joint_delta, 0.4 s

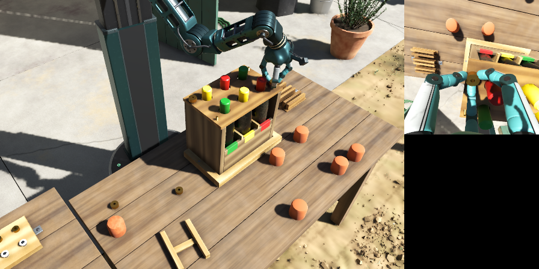R joints -31 35 89 30 -95 141, 486 309 289, 0 0 -100, -16 -99 0, 20, tips 0 -18 150, 18 10 151, -14 8 150. Torso joints 743. Base. Camera 1212 -408 1037, -60 35 -72, 51 86 0

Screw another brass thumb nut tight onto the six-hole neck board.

R488484533441528581485t500518490i473484481m525486482 B500500500
